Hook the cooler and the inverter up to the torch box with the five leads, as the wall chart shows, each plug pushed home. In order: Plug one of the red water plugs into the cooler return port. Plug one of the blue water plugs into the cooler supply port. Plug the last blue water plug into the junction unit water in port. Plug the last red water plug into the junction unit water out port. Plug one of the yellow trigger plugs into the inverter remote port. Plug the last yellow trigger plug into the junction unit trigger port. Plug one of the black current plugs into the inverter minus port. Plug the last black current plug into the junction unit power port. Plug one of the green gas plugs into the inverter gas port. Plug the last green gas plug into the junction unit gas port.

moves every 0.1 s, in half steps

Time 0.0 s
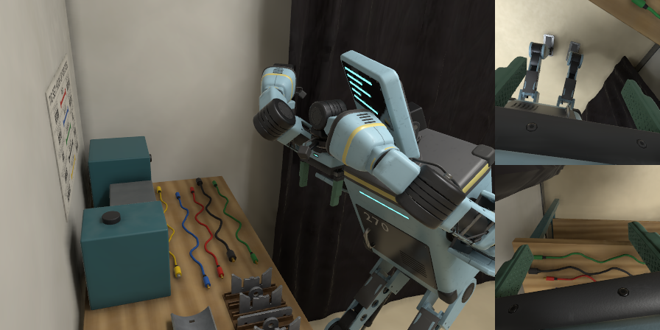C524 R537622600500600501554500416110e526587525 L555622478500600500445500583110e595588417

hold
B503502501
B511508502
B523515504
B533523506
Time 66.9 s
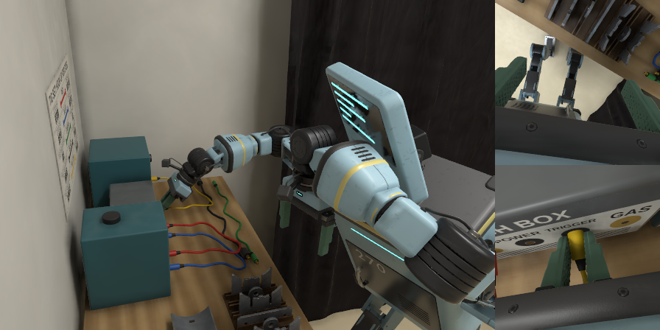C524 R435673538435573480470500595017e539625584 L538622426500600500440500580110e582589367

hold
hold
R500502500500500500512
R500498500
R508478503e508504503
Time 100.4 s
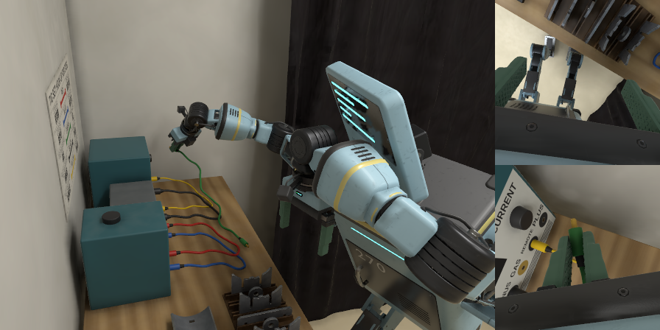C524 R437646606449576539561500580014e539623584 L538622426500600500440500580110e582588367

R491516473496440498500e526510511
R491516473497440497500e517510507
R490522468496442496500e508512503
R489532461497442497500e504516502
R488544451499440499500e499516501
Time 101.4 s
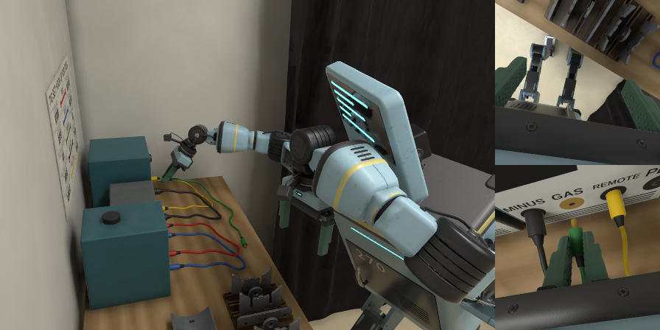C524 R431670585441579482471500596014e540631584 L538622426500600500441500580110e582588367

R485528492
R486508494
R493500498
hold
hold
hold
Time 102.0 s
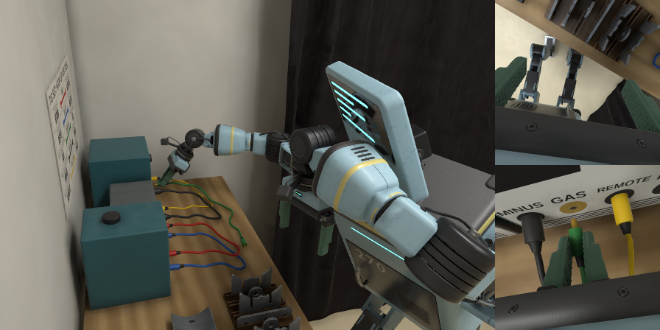C524 R428672584441579482470500595014e537631583 L538622426500600500440500580110e582588367

R490500498499500501500
R482502498498500504500
R480502496
R485500498
R490502498
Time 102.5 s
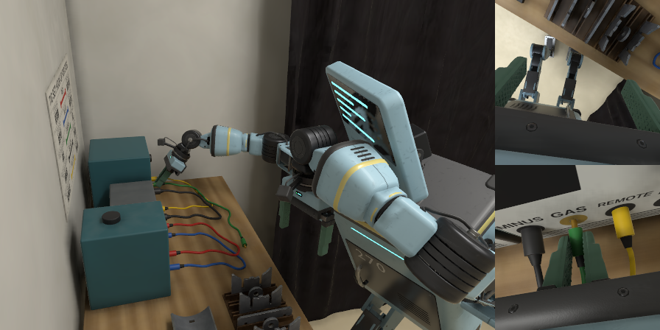C524 R425673584440578481470500595014e534631582 L538622426500600500440500580110e582588367

R489502497
R478500493
R467500490
R471500491
R481500493
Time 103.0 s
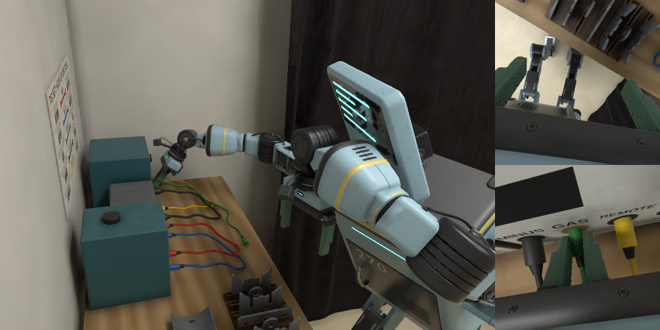C524 R422673583442579481469500595014e530631580 L539622426500600500441499580110e582588367

R493500498
R504500502
R504500502
R504500502
hold
hold
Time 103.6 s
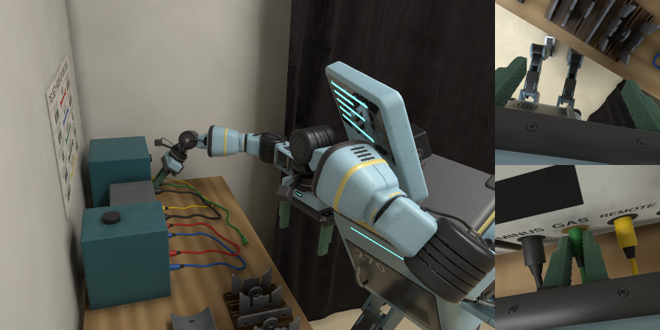C524 R422673583440577481470500595014e531631581 L538622426500600500440500580110e582588367

R500500500499500499513
R500496500
R508476500500498500500
R523456501500496500511e522504510
R550442484500484500500
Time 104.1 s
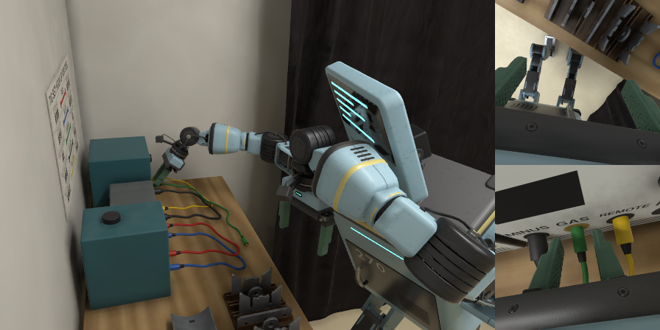C524 R424668583440578480469500595038e533631582 L538622426500600500440500580110e582588367

R577440460500468500516
R594460437500452500500
R602484422499442499517e558512520
R605498413499438499500e554518516
R606500412499438499511e549516512
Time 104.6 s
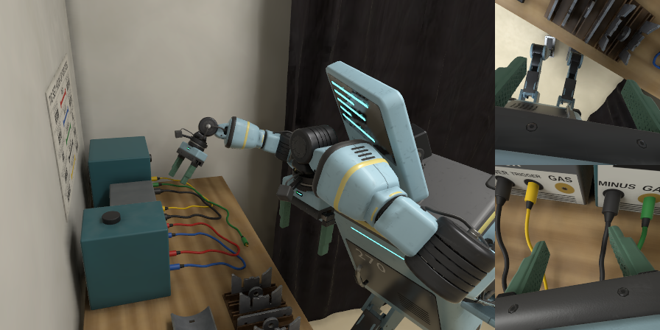C524 R448659566453578458433499574069e549633587 L538622427500600500441500580110e582588367

R606502415499438499500e542518508
R606504415499436499505e535514506
R608510416500436497500e531518504
R608510416499436499500e525514501
R609514418499436499500e521512502
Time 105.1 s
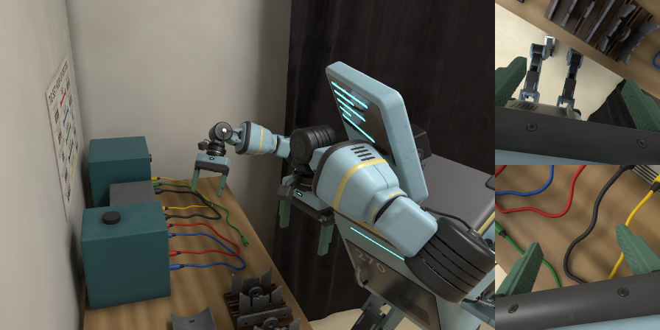C524 R476661544483579441403499526084e559637589 L538622426500600500440500580110e582588367

R609514421499438499500e517508501
R606516423499440499500e510508499
R600516429499442499500e501504499
R579512445500454497500e496506498
R554508462500468497500e494502500
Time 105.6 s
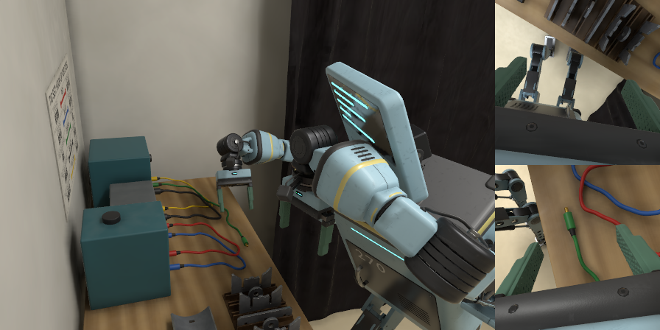C524 R502665525514579441403499476084e562639589 L538622426500600500441500580110e582588367

R528504480499482499500
hold
hold
hold
R502518487499502499480
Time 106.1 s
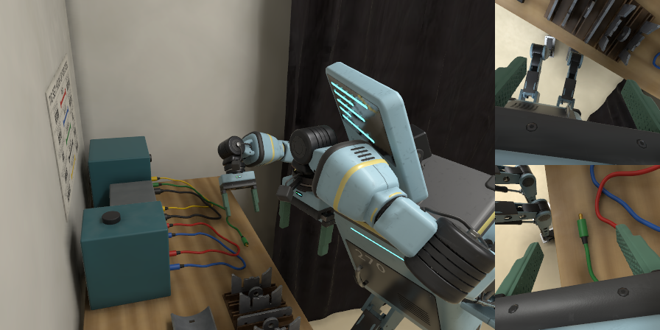C524 R505666522519579442405500468084e562639589 L538622426500600500441500580110e582588367

R504536478499502499460
R506548471500502500460
R506554471500502500465e499506499
R506558473500502500500e499510499
R504560480
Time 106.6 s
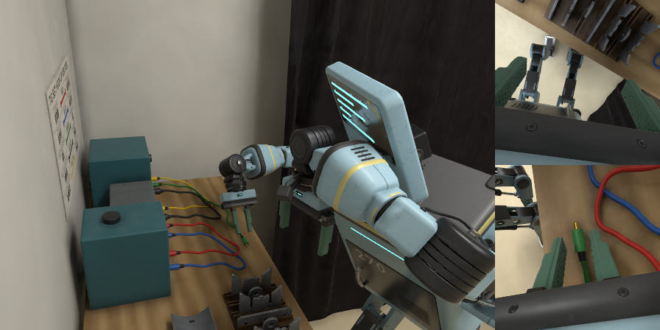C524 R507680515519579441405500470028e561640589 L538622426500600500441500580110e582588367

R502548490
R503536497
R500518500
R500506500
hold
R500500500500500500472
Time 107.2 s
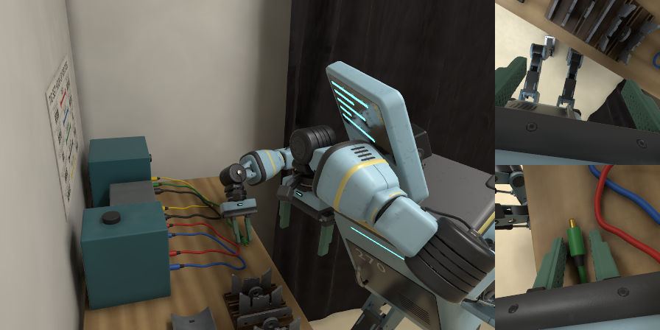C524 R507686514519579441405500470028e561640589 L538622426500600500441500580110e582588367

hold
hold
hold
hold
hold
R500478500
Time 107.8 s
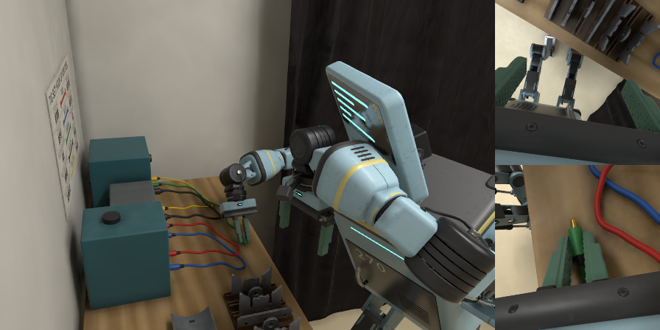C524 R507686514519579441405500470015e561640589 L538622426500600500440500580110e582588367

R499450501e501498501
R497416503500504500500e496500498
R487398506500508500500e493496501
R459418521500526500500e496494501
R430450536501546499500e499492501
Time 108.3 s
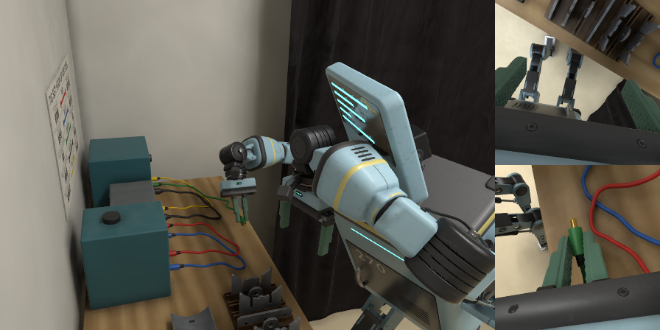C524 R503666516513579440402500479015e560639589 L538622426500600500440500580110e582588367

R414474548500558500500e506494500
R411484551501560501500e504494502
R411490551501562501500e500494500
R411494551501562501500e497490500
R412498552501560501500e492488500
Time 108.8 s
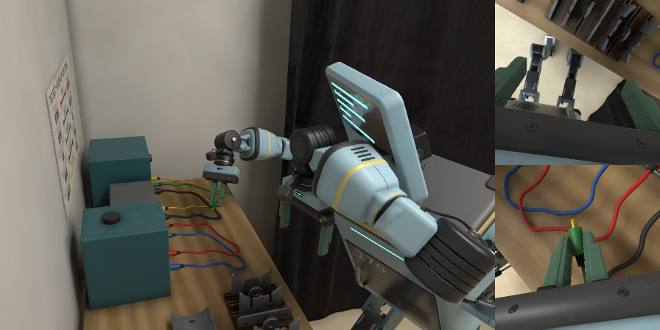C524 R480662530480579441406501533015e561637589 L538622426500600500440500580110e582588367

R412502555503560500500e489486499
R412508555503560500500e483484499
R414512556501560501500e479484498
R414514556501562501500e479482498
R416520557503560500500e472484496
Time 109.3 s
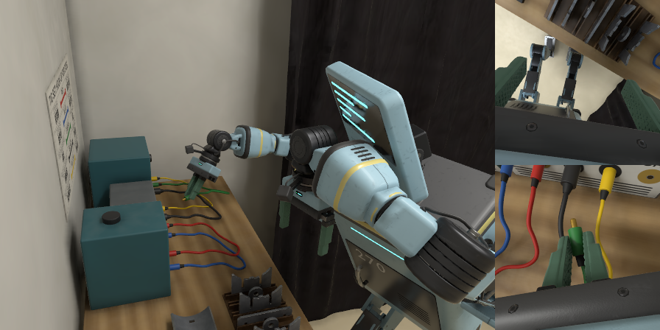C524 R457663545453579460437501577015e556633589 L538622426500600500440500580110e582589367

R416522557503558500500e461482492
R422528551503554500500e457488491
R445538531501536501500
R467542511501516501500
R479530500
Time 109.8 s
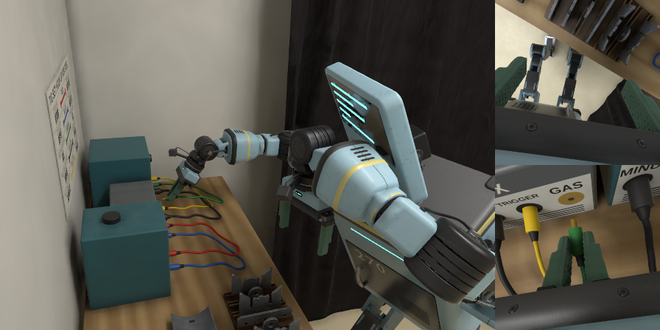C524 R441672555442579481469501595015e547630587 L538622426500600500441500580110e582588367

R483510496
hold
R499500499
hold
hold
hold
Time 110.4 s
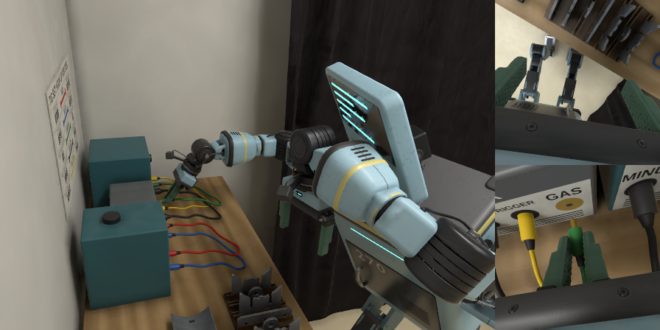C524 R438673554442579481470501595015e544630586 L538622426500600500440500580110e582588367

R489498497500502503500
R479498492500502506500
R479498492
R485500495
R487502498
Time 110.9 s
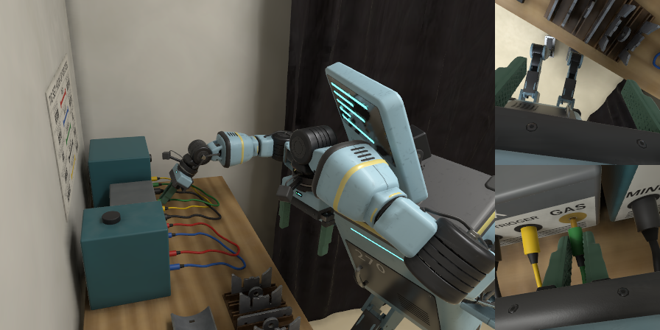C524 R434672553440578481470500596015e541630585 L538622426500600500440500580110e582588367

R487502498
R478502493
R467502490
R471502491
R480502496
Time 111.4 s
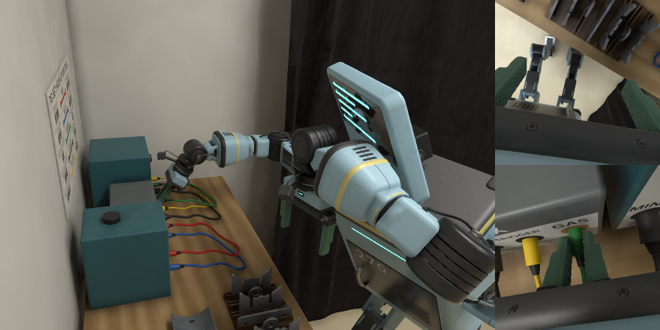C524 R432672552441579482470500595015e537630584 L539622427500600500441499580110e582588367

R493502501
R503502503
R506502503
hold
hold
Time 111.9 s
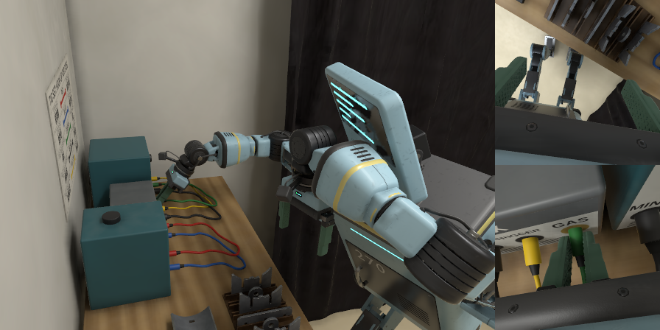C524 R432672552439577481470500595015e539630584 L538622426500600500440500580110e582588367

R500502500500500500512
R499498501
R504484502e504506502
R513466502500500500503e508504503
R522444507e517504507
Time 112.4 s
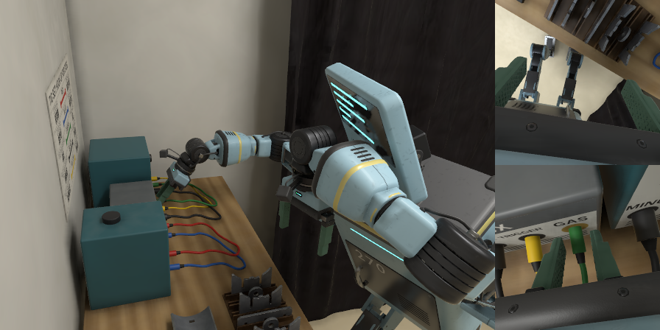C524 R433669552439577481471500596030e540630585 L538622426500600500440500580110e582589367

R532430509501500499507
R538422512
R542420513499498499510
R542422513
R540428512500500500503e518502505
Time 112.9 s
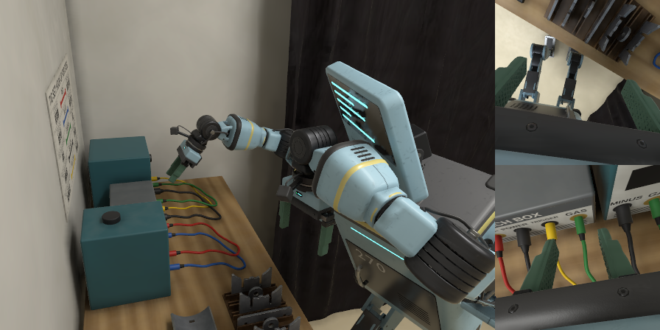C524 R443649556440577481470500595047e547629587 L538622426500600500441500580110e582588367

R531446507
R519462507
R510482502
R504494502
hold
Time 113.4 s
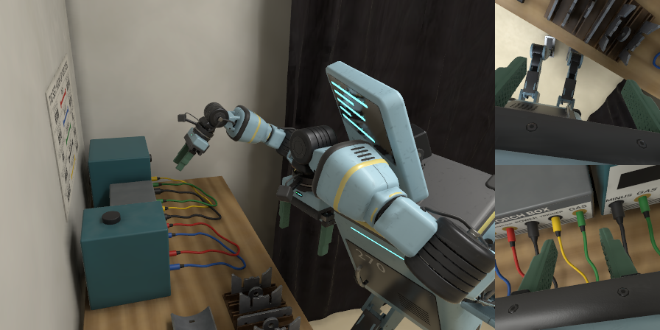C524 R448640557439577481471500596050e549629587 L538622426500600500440500580110e582588367

hold
hold
hold
hold
hold
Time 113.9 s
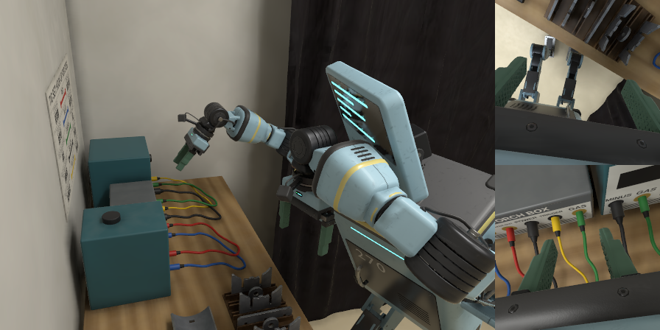C524 R448640557440577481471500596050e549629587 L538622426500600500440500580110e582588367

hold
hold
hold
hold
hold
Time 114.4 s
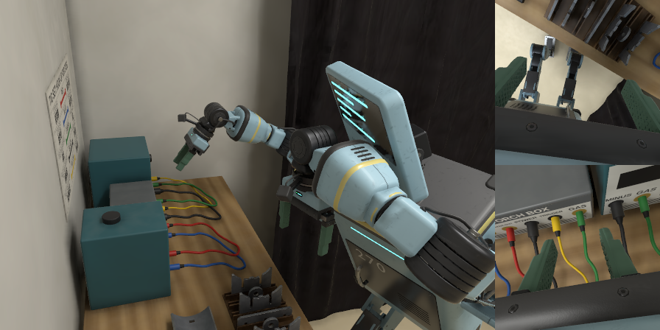C524 R448640557440577481471500596050e549629587 L538622426500600500440500580110e582588367

done
